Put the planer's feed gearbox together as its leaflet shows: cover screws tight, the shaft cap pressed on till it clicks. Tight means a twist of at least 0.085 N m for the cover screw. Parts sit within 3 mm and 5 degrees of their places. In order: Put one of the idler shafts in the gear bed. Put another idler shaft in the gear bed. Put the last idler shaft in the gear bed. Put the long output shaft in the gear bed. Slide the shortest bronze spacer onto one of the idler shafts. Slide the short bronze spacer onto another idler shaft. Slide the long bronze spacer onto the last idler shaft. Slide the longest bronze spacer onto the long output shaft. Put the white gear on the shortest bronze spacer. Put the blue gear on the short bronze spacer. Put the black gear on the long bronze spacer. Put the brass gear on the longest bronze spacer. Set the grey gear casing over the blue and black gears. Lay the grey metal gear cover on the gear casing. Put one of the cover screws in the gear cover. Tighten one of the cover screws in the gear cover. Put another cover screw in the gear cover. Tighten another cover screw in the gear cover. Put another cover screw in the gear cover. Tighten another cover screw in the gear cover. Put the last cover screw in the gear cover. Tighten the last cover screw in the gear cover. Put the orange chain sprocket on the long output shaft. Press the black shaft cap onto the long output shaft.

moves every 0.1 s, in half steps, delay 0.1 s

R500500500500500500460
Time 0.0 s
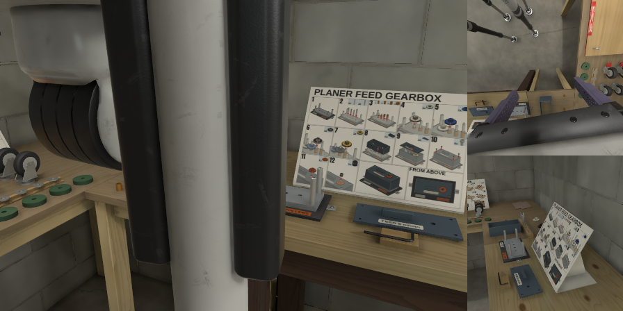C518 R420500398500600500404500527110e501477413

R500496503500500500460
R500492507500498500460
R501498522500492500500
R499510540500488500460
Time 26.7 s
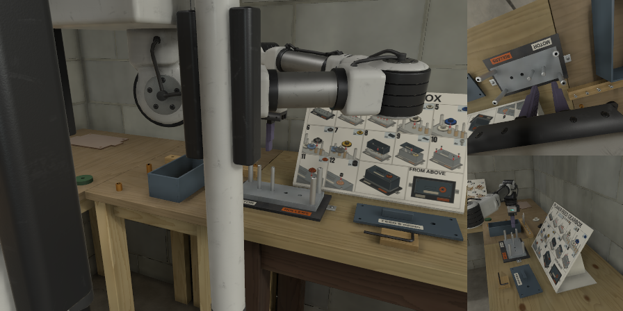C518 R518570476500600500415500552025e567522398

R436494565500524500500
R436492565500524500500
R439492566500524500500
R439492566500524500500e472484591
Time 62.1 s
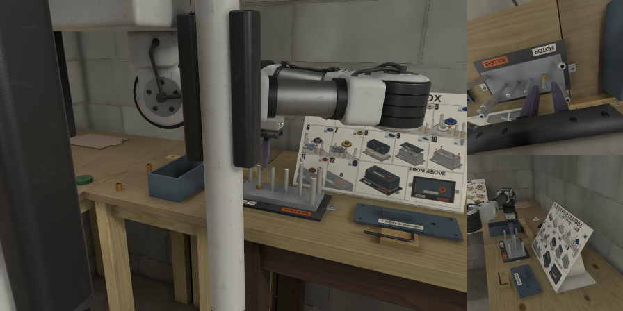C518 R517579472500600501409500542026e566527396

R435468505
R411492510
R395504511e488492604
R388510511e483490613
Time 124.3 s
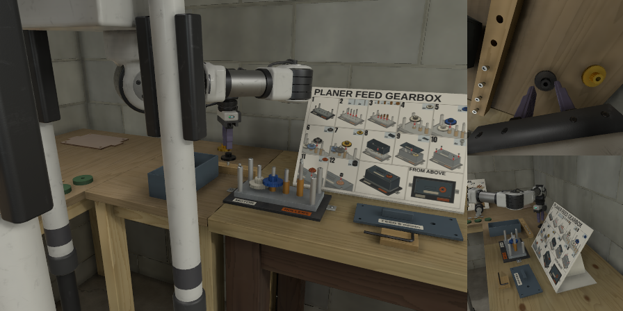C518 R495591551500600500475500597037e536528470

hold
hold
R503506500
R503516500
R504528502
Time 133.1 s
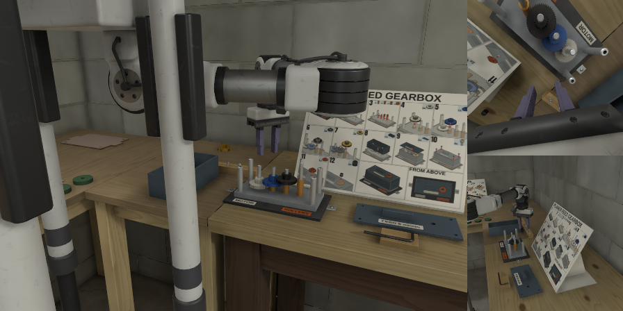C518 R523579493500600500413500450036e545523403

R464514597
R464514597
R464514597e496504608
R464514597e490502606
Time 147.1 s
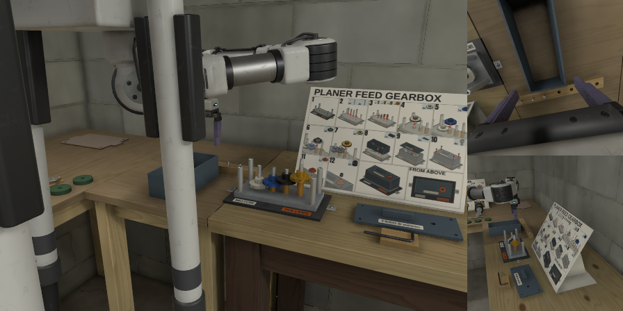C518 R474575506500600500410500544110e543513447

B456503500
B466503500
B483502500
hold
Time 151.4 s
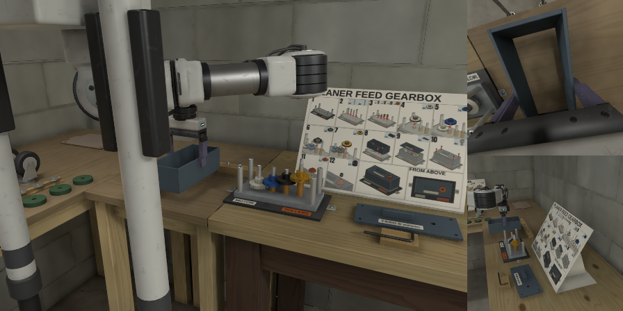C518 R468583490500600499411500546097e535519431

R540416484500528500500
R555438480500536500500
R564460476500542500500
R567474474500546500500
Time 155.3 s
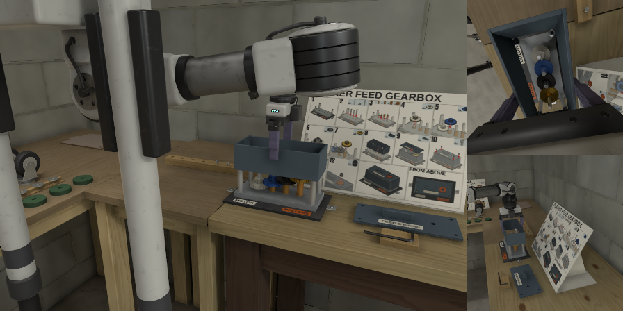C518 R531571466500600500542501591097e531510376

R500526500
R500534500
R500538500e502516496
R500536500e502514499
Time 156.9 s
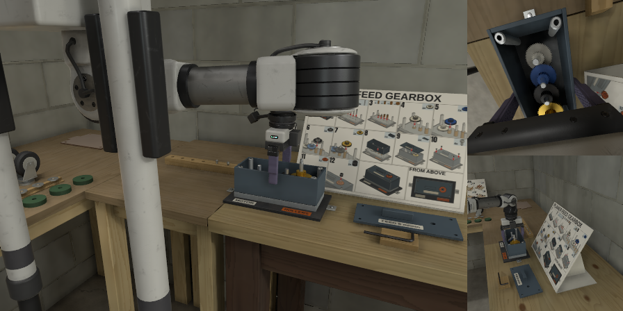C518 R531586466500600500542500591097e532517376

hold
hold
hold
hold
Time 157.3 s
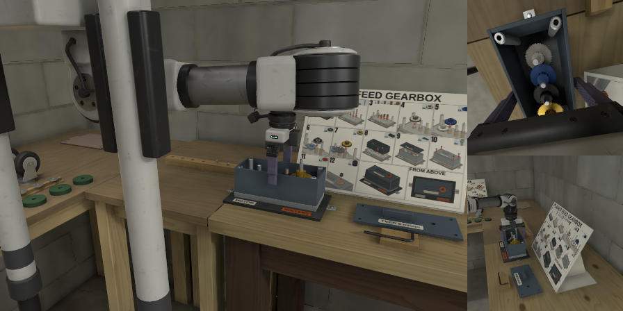C518 R531586466500600500542500591106e532517376

hold
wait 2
R500488500
R501472502
R503446500
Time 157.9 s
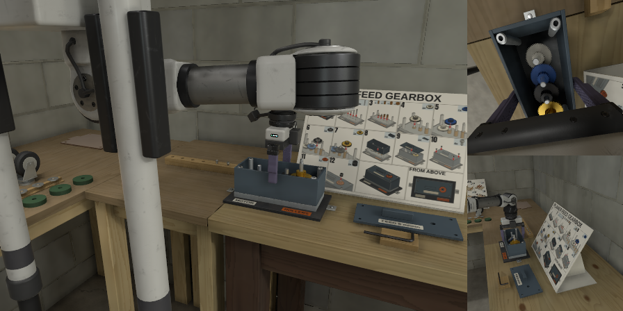C518 R531584466500600500542500591104e532517376

R509426496500500500460
R525430487500500500460e490462485
R544448479500498500460
R567476467500498500460
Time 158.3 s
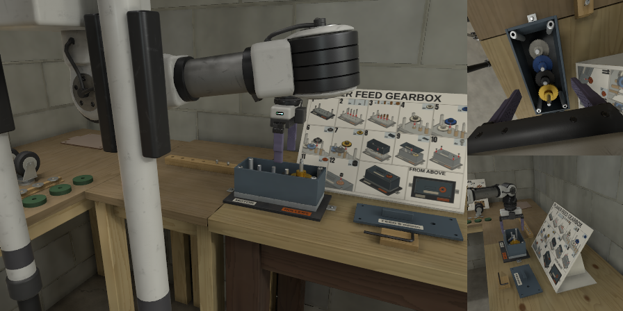C518 R534570464500600500542500591092e531510374

R586504458500500500460
R593524455500500500464e490518473
R593532455e492516479
R592536454500498500500e495518486
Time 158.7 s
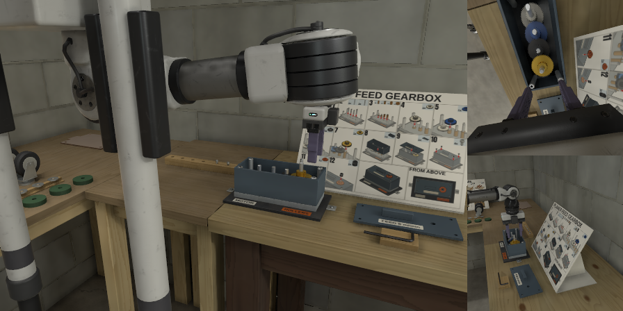C518 R553572455500600500541500591046e529512368

R594536452
R594538452499498498500
R592536454
R595536454e503520505
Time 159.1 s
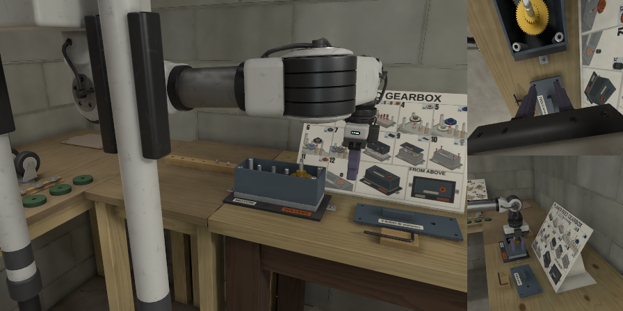C518 R573579445499600500540501592034e528517366

R593536455500500497500e507514513
R587534457500498497500
R576532462
R557518474
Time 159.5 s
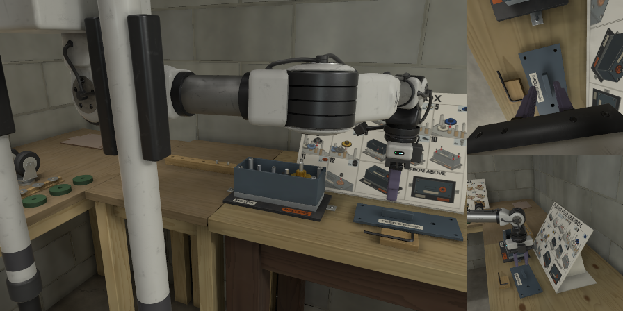C518 R592587435499600500540500592034e530522369

R534512486
R515504494
R504502499499500498500
hold
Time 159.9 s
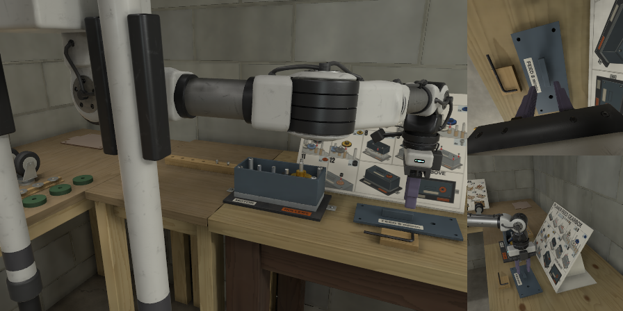C518 R598589432499600500539500592034e531524372

R501500502
hold
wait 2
R500508503
R498518504
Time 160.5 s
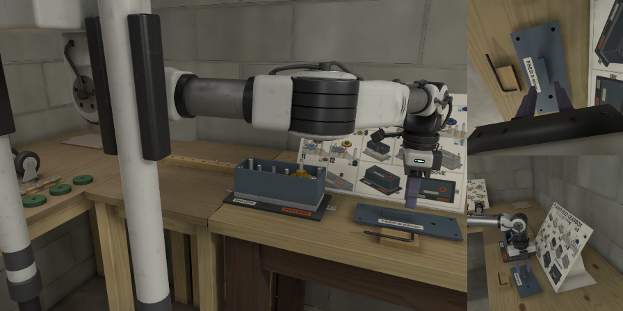C518 R598589432500600500539500592034e531524372

R497532507e498510501
R497540507e502516506
R498536504e501514504
R500526500
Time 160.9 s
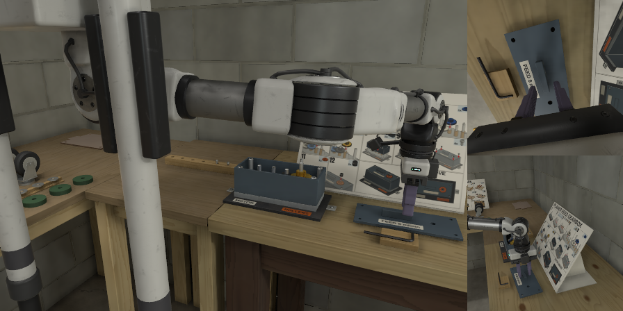C518 R598595433500600500539500592034e531527373

hold
R499504498
R500500500500500500466
hold
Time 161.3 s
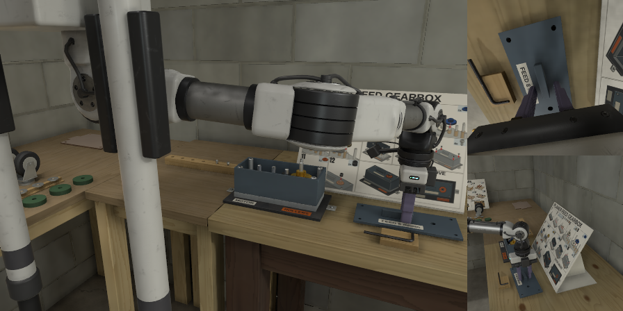C518 R598599433500600500540500592034e531528373

hold
hold
hold
hold
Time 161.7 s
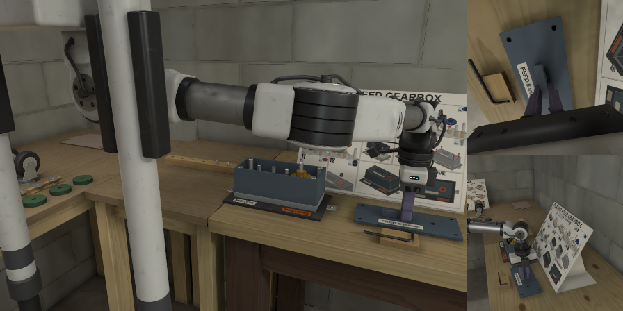C518 R598599433500600500540500592013e531528373

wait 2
R500486500
R500470500
R494442502
R487416507
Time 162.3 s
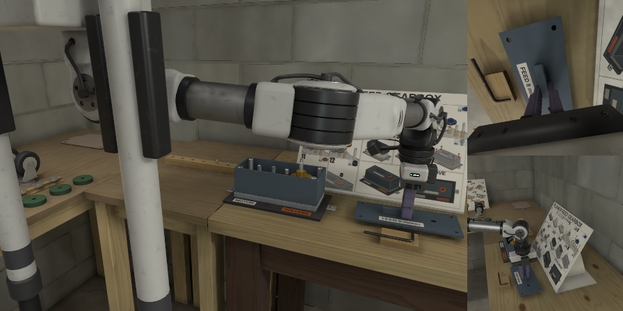C518 R598596433500600500540500592013e531527373

R473402514e492444486
R456404521e492446486
R438418530e487452482
R424432538501502502500e488460484
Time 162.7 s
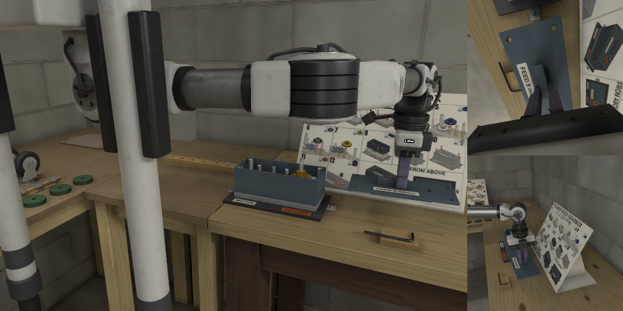C518 R592578436500600500539500592013e530517370

R413448543e490470485
R407460545e492476489
R402478545e494486492
R401486547500502500500e497486500
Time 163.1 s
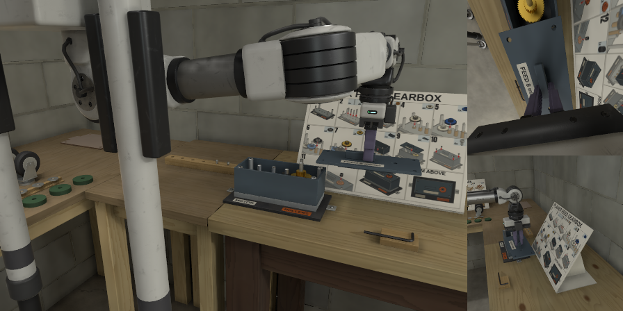C518 R574566445500600500540500592013e528510367

R399492548e501488509
R398494551501502502500e504488512
R398498551e507490517
R401500547e510492525
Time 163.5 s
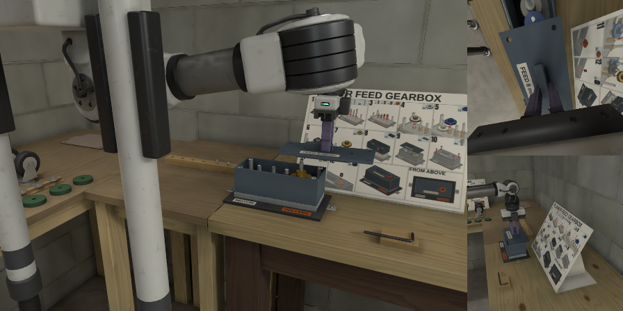C518 R553564455501600500541500591013e528507368

R410502542e512496531
R424506538501502502500e512496533
R449510524
R472512513
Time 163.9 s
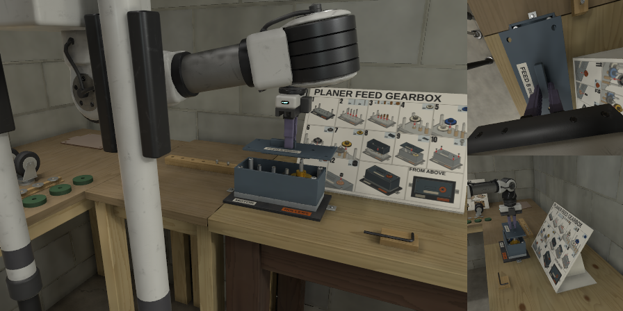C518 R534565464501600500542500591013e530506374

R491508504
hold
R500498500
hold
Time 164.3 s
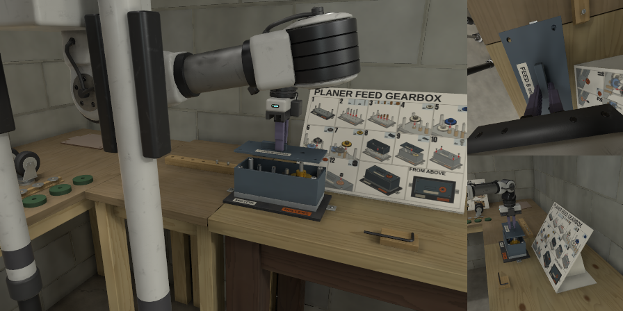C518 R531567466500600500542500591013e531507375

hold
R500506500
R500514500
R500516500
R499512498
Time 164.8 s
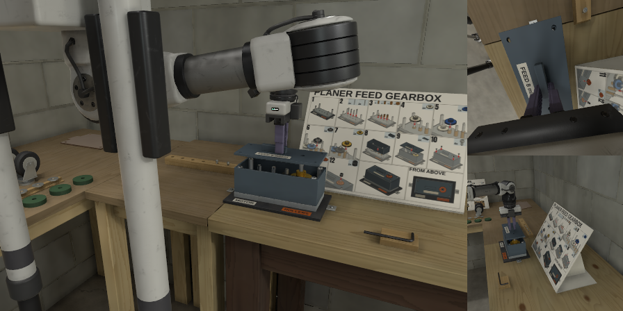C518 R531570466500600500542500591013e531508375

hold
hold
hold
R500506500
R500514500
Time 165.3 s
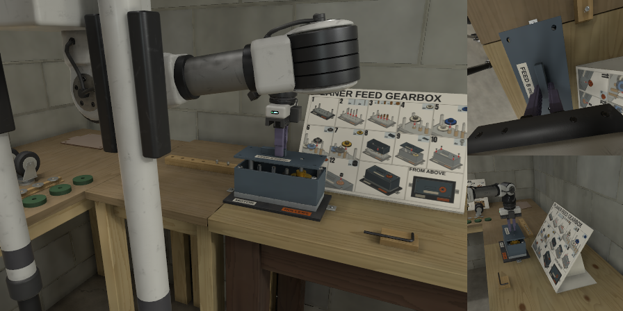C518 R530571466500600500542500591013e531509375

R500520500
R500520500
R500516500
R500510500
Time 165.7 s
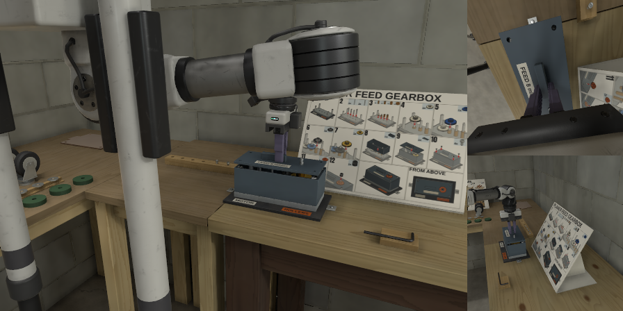C518 R531575466500600500543500591013e531511375

R500506500
R500504500e500494503
hold
R500500500500500500500
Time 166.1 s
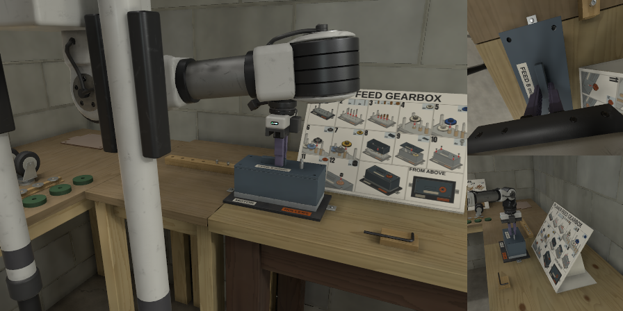C518 R531577466500600500542500591014e532511375

hold
hold
R500498500
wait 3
R500500500500500500514
R500500500500500500507
hold
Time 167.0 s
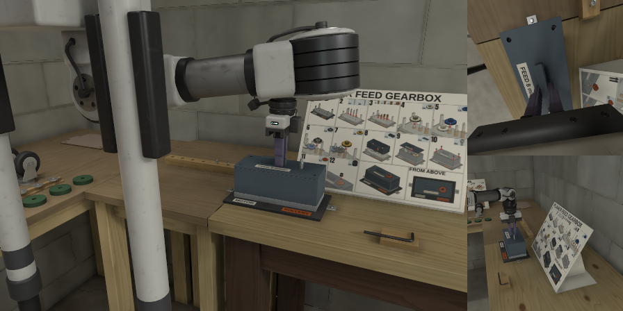C518 R531577466500600500542500591016e532511375

hold
hold
hold
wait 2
R500488500
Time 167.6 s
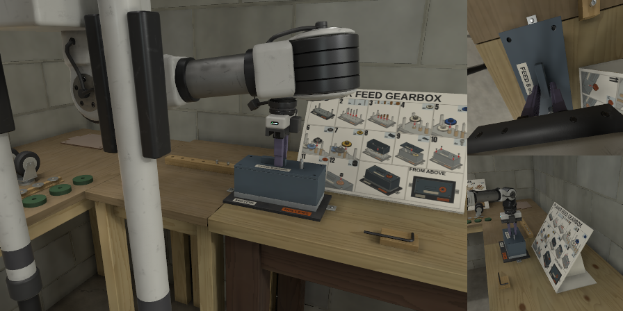C518 R531577466500600500542500591020e532511375

R498476501500500500505
R496462505500494500500
R492454513500484500500
R478464528500466500500
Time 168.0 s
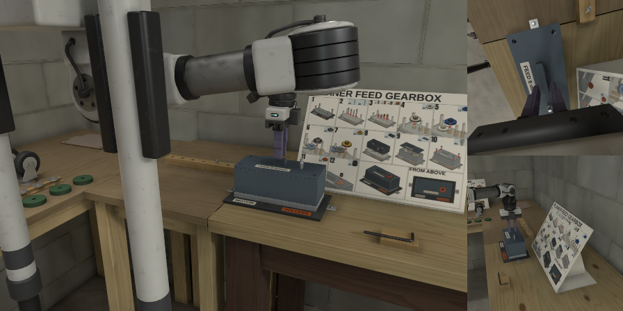C518 R530571466500600500539500592023e531509376

R466482542500448500500e513492550
R458500552500436500500e517504559
R456512556500430500500e518512563
R455520557500428500500e517514564
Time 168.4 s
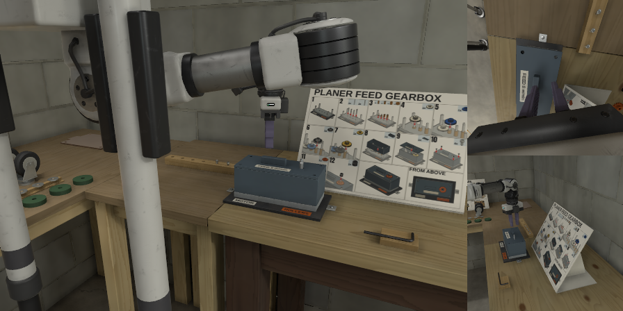C518 R523568476500600500500500600025e534508384

R455520557500430500500
R456520556500430500500
R456520556500430500500
R455520554501430502500e504516568
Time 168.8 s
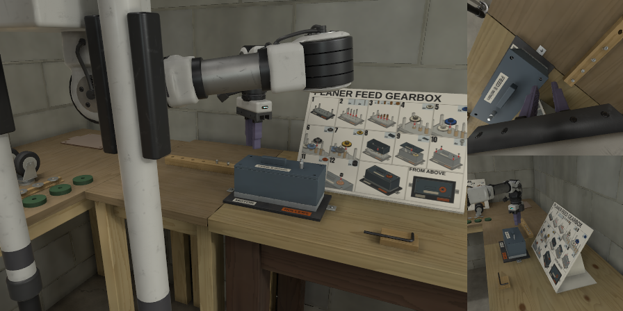C518 R513573488500600500449501586025e537512399

R455520557501430502500e502510568
R456520556502430499500
R456520556502430499500
R456520556500430500500
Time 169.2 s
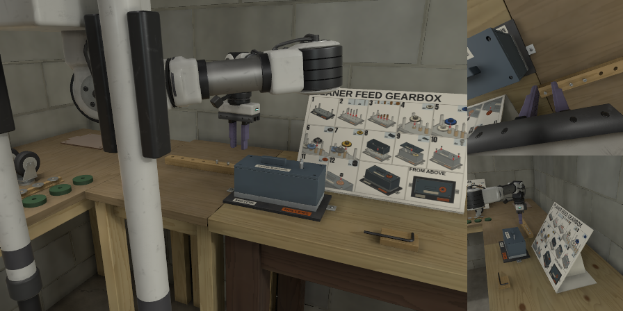C518 R503577500500600500412500548025e538515415

R455520557500428500500e488514573
R455520557500428500500e486512569
R456522556503430500500e482510567
R460526551503436500500
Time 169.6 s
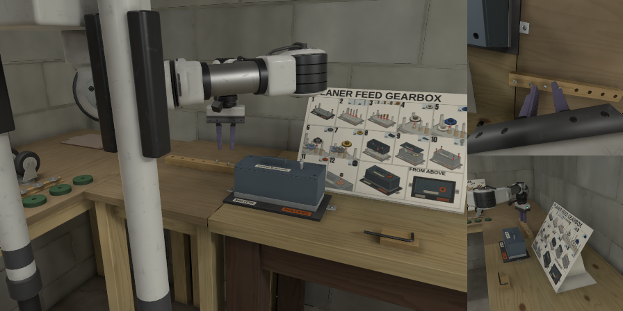C518 R494582513500600499400500497025e535518431

R466526542500446500500
R477524529500464500500
R487522517500480500500
R496512505
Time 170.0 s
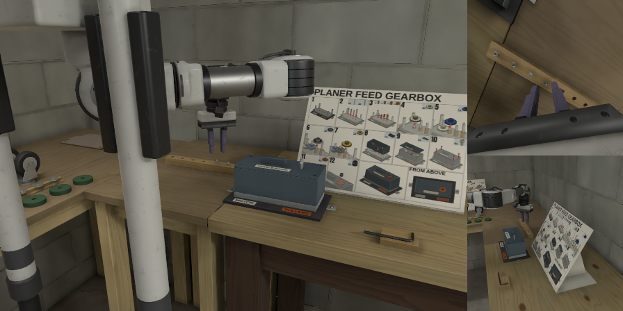C518 R487587521500600499407500463025e531522442

R500504500
hold
R500500500
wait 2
R500514500502500499500
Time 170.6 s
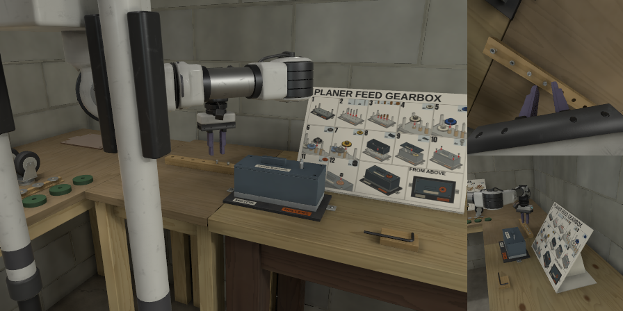C518 R487588521500600499408500461025e531523443

R500528503
R498532501
R500530500
R500518500
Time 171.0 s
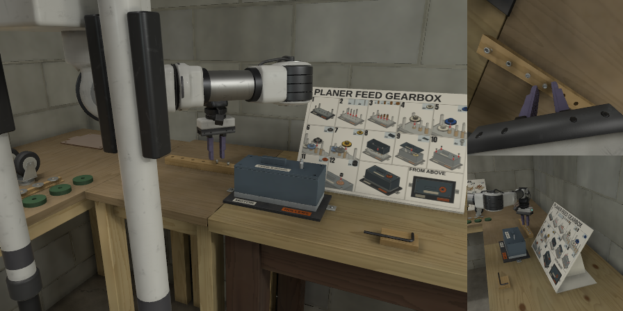C518 R487593521500600500408500461025e531525443

hold
hold
R500500500501500502474
hold
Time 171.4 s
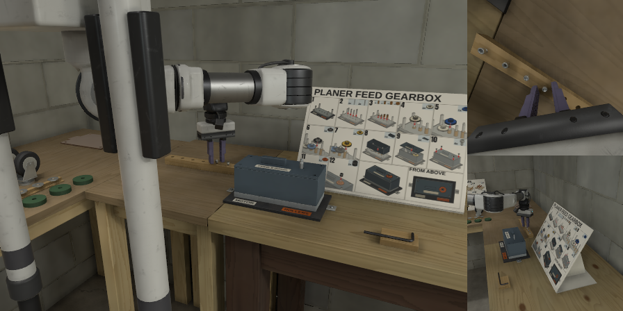C518 R487595521500600500408500461025e531527443

R500500500500500500500
R500500500
hold
hold
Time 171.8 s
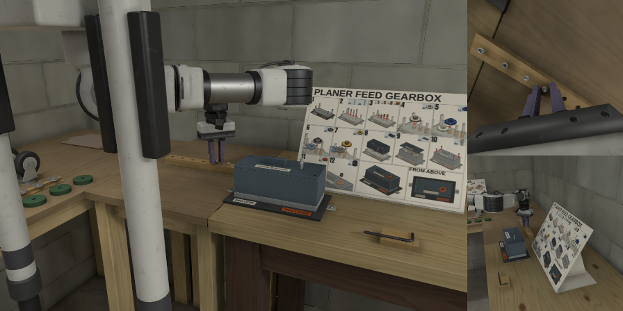C518 R487595521500600500408500461012e531527443

hold
hold
R500490500e500490500
R500478497500498500500e504482499
R505470489500484500500e506476488
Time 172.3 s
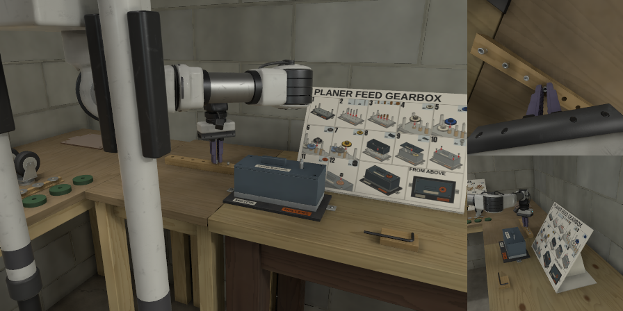C518 R487594521500600500408500461009e531526443

R508466480500468500500
R512464465500450500500
R515468452500434500500
R518472450500426500500e516484450
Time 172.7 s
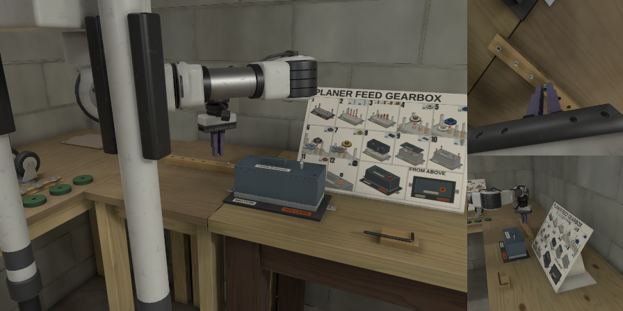C518 R488587517500600501419500442009e533522438

R517478448500424500500e512482452
R517480448500424500500
R517480448500424500500
R519480447499424498500
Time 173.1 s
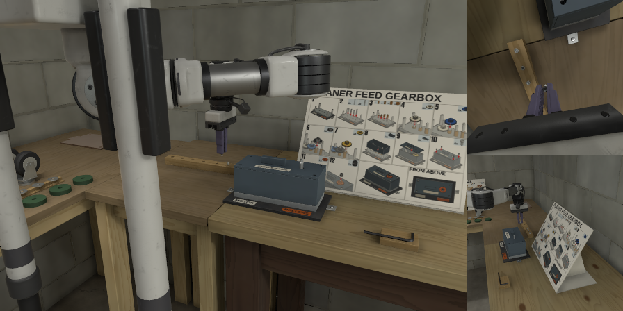C518 R492582506500600501463501407009e536519426

R519480447499422498500e506488447
R517480448500422500500e506488439
R517480448500422500500e505494438
R519480447500424500500e501498440
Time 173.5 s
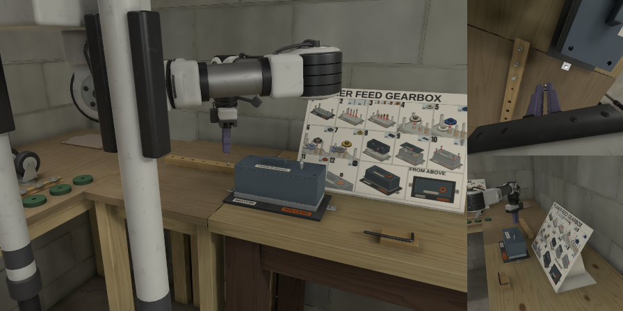C518 R496578494500600501520501402009e538517414

R516480447500424500500e498498442
R516482447500422500500e495496442
R519482447500422500500
R519482447500422500500
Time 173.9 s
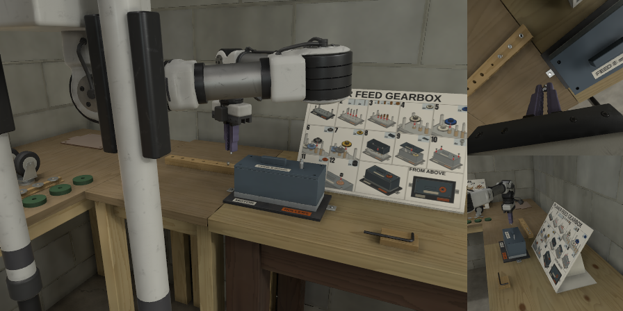C518 R500573483500600501570501429009e538516400

R518484450500424500500
R516490454499430498500e490502448
R513496459499438498500
R511504470500456500500
